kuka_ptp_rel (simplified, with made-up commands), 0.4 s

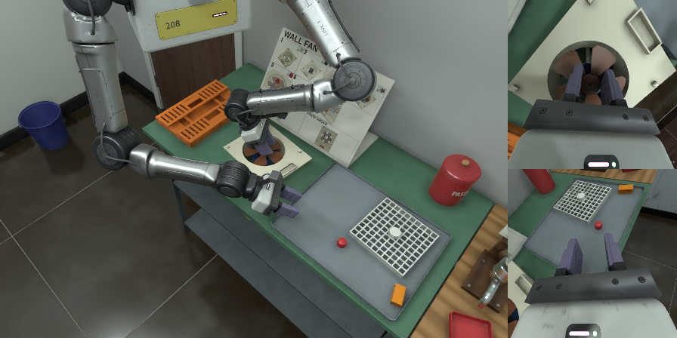R joints 20 12 -52 90 -148 26 -9, 497 88 145, 54 75 -37, 81 -58 0, 38. L joints 62 16 -131 123 37 -102 -1, 242 132 95, 31 40 -86, 79 -61 1, 32. Torso joints 557. Base. Camera 953 -228 958, -58 26 -77, 40 92 0

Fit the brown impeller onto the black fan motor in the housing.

R: PTP_REL {A1 0.07, A2 -0.04, A3 -0.02, A4 -0.10, A5 0.04, A6 -0.05, A7 -0.02}
L: PTP_REL {A1 0.10, A2 0.18, A3 -0.08, A4 -0.27, A5 -0.05, A6 0.38, A7 -0.31}
L: GRIP(28.9)
